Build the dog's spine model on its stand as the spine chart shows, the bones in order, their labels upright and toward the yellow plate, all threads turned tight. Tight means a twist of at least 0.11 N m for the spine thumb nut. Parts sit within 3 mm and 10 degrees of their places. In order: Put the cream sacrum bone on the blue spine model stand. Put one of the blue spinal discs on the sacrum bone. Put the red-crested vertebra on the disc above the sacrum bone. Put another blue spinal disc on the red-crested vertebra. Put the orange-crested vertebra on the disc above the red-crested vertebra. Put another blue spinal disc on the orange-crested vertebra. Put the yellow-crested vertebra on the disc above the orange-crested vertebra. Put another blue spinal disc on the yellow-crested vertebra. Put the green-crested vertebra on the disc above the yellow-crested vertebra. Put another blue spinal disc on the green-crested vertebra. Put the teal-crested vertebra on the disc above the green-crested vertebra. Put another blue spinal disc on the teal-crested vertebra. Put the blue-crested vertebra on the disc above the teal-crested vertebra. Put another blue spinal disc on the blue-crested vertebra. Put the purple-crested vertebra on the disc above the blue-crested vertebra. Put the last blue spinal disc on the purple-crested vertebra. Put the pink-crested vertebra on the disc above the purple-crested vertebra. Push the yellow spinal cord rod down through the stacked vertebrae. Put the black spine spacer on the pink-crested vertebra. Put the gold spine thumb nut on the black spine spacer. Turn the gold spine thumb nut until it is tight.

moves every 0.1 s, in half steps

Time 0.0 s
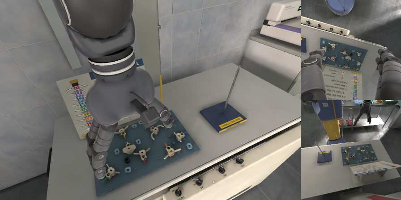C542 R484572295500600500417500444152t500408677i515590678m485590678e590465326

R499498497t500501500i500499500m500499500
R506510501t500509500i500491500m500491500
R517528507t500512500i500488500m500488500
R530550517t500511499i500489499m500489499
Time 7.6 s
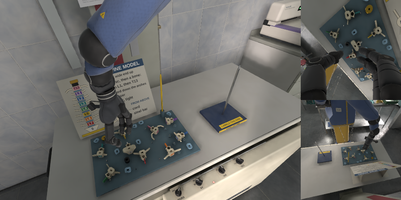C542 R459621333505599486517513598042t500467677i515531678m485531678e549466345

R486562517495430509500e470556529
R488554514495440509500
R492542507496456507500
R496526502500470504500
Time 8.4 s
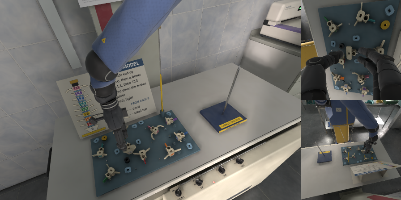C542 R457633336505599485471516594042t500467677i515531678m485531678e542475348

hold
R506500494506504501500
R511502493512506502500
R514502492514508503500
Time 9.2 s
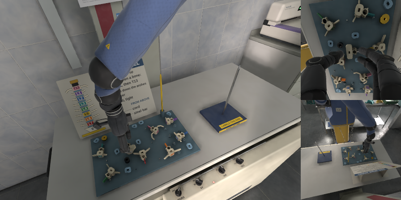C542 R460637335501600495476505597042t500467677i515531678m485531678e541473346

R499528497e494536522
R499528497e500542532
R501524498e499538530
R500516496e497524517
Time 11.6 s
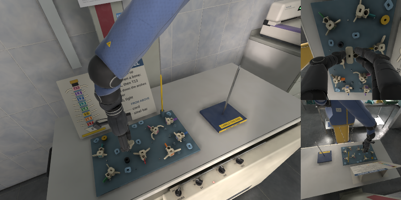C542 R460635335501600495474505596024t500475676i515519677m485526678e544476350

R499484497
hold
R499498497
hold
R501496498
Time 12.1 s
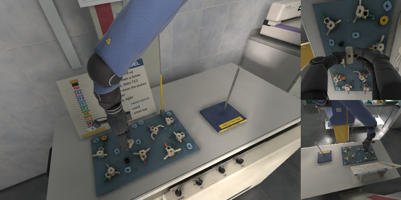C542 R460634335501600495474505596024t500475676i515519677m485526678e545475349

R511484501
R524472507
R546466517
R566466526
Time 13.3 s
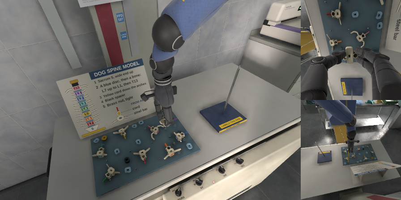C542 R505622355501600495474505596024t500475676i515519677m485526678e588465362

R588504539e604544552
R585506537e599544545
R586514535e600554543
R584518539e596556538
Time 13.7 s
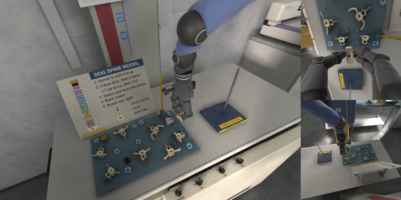C542 R524625364501600495474505596024t500475676i515519677m485526678e611474372

R579524536e576534520
R569528532e538492494
R553528524e494452471
R539528516e471450470
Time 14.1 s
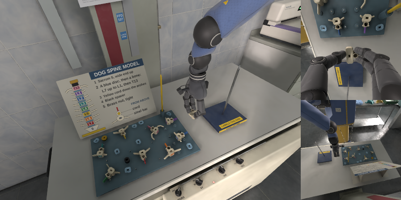C542 R538631370501600495474505596024t500475676i515519677m485526678e620474371

R525524509503502499500e478476485
R515520506
R508512502
hold
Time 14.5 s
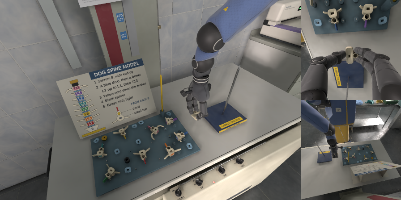C542 R541636372501600496475504597024t500475676i515519677m485526678e618471370

hold
hold
hold
hold
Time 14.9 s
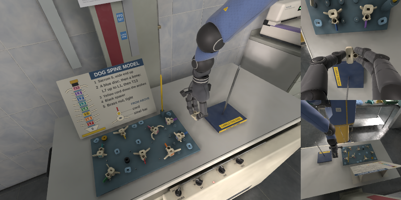C542 R540635372501600496475504597024t500475676i515519677m485526678e618471370

R499508497
R499510497
hold
hold
hold
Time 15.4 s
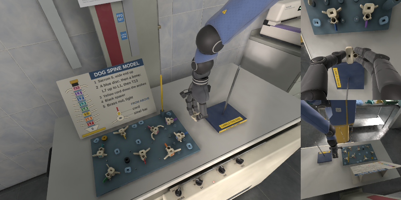C542 R540637372501600496475504597024t500475676i515519677m485526678e617472370

hold
R503504499500522500500e533540523
R507512504500544500500e563576543
R511518504500552500500e573594549
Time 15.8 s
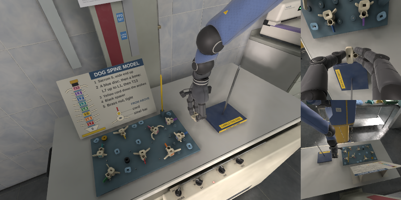C542 R541638372501600496485504599024t500475676i515519677m485526678e623479375

R510516503500548500500e566592542
R504518500500530500500i500500501m500490497e542574531
R499520497e518552522
R498518496e509540517
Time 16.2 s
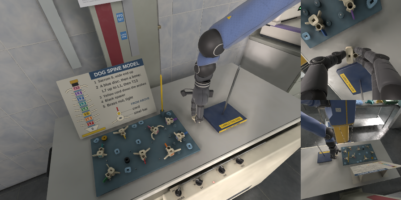C542 R543643373499600495513505599024t500476676i515519678m485526678e633494381

R498516496e510538515
R499512497e511536513
R501508498e510532510
Re512522507
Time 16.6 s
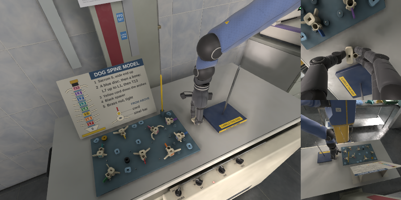C542 R542646373499600495513505599024t500475676i515519678m485526678e635501384

hold
hold
Rt500505498i500499499m500492498
Rt500502500i500499500m500497500e502514504
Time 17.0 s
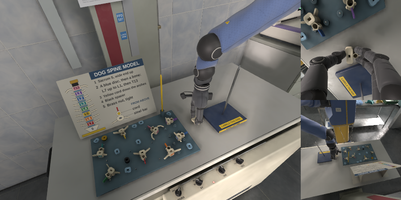C542 R542646373499600495513505599025t500475676i515519677m485526678e635502384

Rt500499500i500501500m500501500e510520506
R499500497t500498500i500503500m500502500
Rt500497500i500504500m500503500
Rt500496500i500505501m500504500
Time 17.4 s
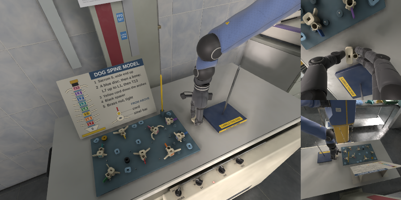C542 R542646373499600495513505599030t500472677i515522677m485529678e636504384

Rt500494500i500511501m500506500
Rt500496500m500503500
hold
Rt500499500m500499500
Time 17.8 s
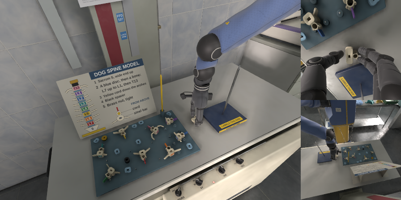C542 R542646373499600495513505599042t500468677i515531678m485532679e636504384

hold
Re509518505
R499498497e512526507
Re509520505
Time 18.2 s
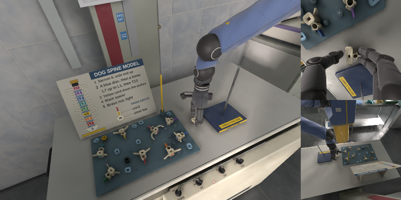C542 R542646373499600495513505599042t500467677i515532678m485532679e637506385

R499496497
R499486497
R499474497
R499462497
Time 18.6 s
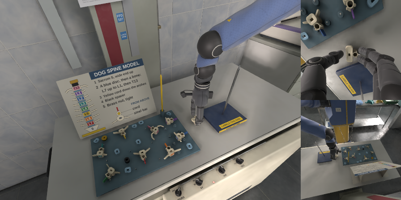C542 R543643373499600495513505599042t500467677i515532678m485532679e638505385

R498456496
R497456498
R498466499
R499480497
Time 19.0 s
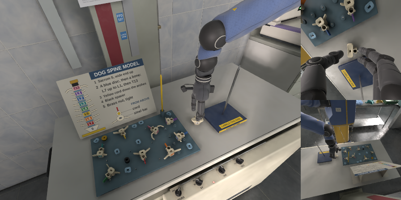C542 R542635373499600495513505599042t500467677i515532678m485532679e640501383

hold
hold
hold
R498496499501518498500t500492500i500508500m500508500
R498494499501538498500t500491500i500509500m500509500e504504500
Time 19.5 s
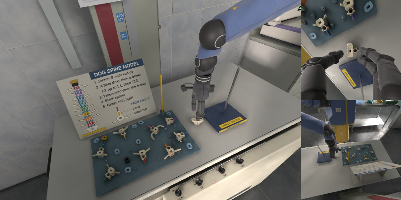C542 R542635373499600495518505598045t500465677i515533678m485533679e640501383

R498492499499554497500
R499494497500566496500
R501496498502576497500e507514504
R500496500502580497500
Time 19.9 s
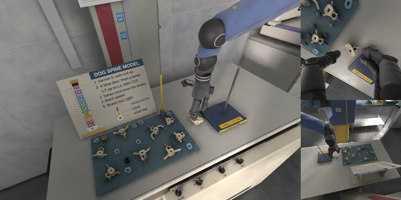C542 R542634373500600496560504580059t500458677i515540678m485540679e641502383

R498494499502580497500
R498496499502578497500e505514503
R498498499502578497500
R500498500501580498500e508512502
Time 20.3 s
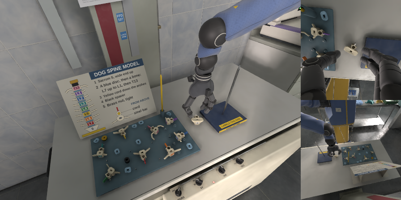C542 R542634374499600497592502540060t500458677i515540678m485540679e642504383

R500496500501580498500
R498496499502580497500
R498498499502578497500
R500498500501578498500e506512501
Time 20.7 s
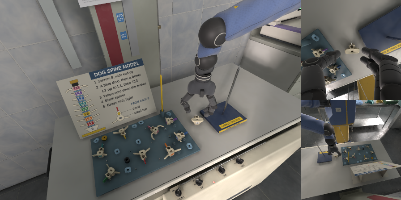C542 R542634374500600498597500475060t500458677i515540678m485540679e643507384

R500498500501580498500
R500498500503580499500
R500500500503580499500e505514503
R500500500501578498500
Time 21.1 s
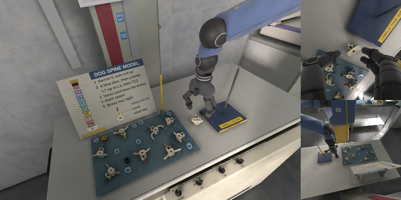C542 R543634375499600499566500424060t500458677i515540678m485540679e644509385

R501498498501578498500
R501500498501576498500
R498502499501564498500e501510503
R498502499501550498500
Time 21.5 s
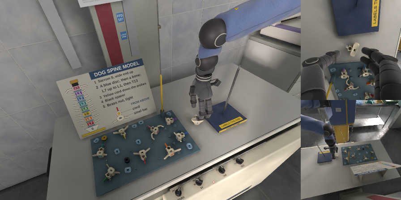C542 R543635375499600499517499401060t500458677i515540678m485540679e644511385

R499500497503534499500
R499498497502522501500
R501498498500510500500
hold
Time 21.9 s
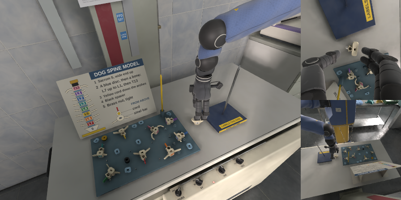C542 R543635375499600500499500400060t500458677i515540678m485540679e644512385

hold
hold
R500512496501506498500
R503526495501510498500
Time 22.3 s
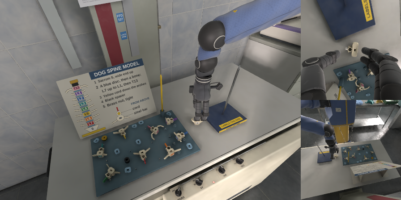C542 R543637375500600500496500400060t500458677i515540678m485540679e644513386

R503536495
R502536497
R499534497e499520506
R499528497
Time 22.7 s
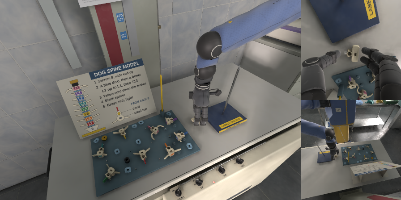C542 R543645375500600500494500400060t500458677i515540678m485540679e642517387

R499520497
R499512497
R499504497
hold
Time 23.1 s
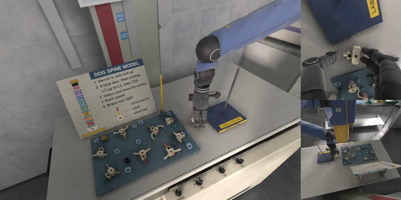C542 R544648375500600500494500400060t500458677i515540678m485540679e641519388

hold
Rt500504500i500495500m500495500
R500498496t500512500i500487500m500487500
Rt500512500
Rt500504499i500497499m500497499
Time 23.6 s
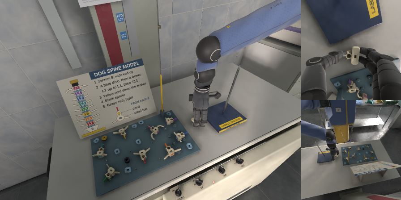C542 R544648375500600500494500400044t500466677i515532679m485532679e642519388

Rt500505498i500497498m500496498
Rt500508498i500495498m500494498
hold
R499496497i500494499
R499492497
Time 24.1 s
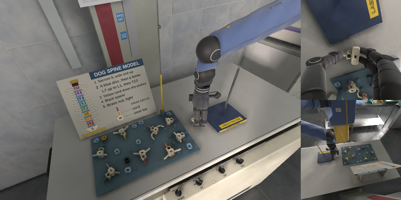C542 R544648375500600500494500400043t500467677i515532678m485532678e642519388

R499488497
R499480497
R499474497
R498468499
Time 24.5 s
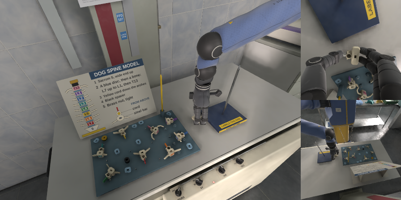C542 R544644375500600500494500400043t500467677i515532678m485532678e643518387

R498464499
R498466499
R499474497
R499484497
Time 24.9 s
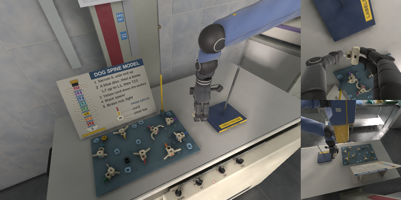C542 R544638375500600500494500400043t500467677i515532678m485532678e644515386

Re503494499
hold
hold
R499476497
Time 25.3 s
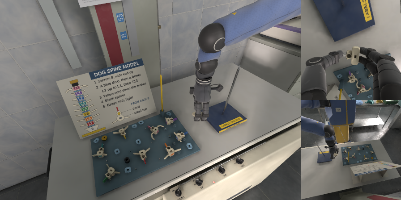C542 R544638375500600500494500400043t500467677i515532678m485532678e644513386

R501452498500498500500
R506430497500496500500
R508416498500494500500e528456479
R511404497500492500500e528450475
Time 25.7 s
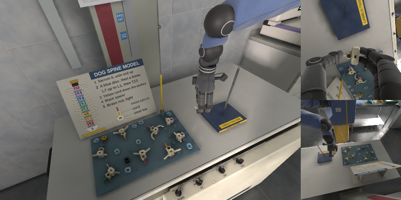C542 R545622375500600500498500400043t500467677i515532678m485532678e648506383

R513398498500492500500e530450471
R514400496498492499500e532454472
R515400497499490497500e529456473
R517400498499488497500e530456471
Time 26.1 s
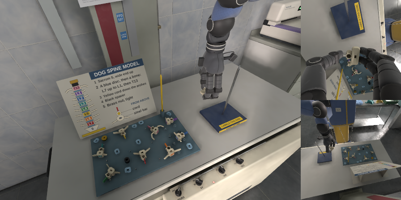C542 R549601375500600501505501400043t500467677i515532678m485532678e654495377

R519400499498488499500e531458469
R520398497500486500500e532460468
R524400495501484498500e532462468
R531406495499482497500e533464466
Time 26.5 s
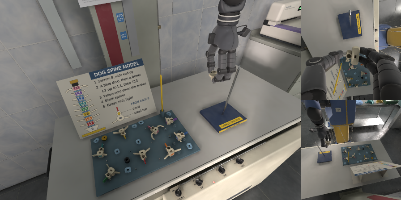C542 R554581375499600501516501401043t500467677i515532678m485532678e661486369

R533410494498478499500e538456457
R535426495498476499500e538452453
R537450496499476497500e534454453
R534474496501476498500e531462458
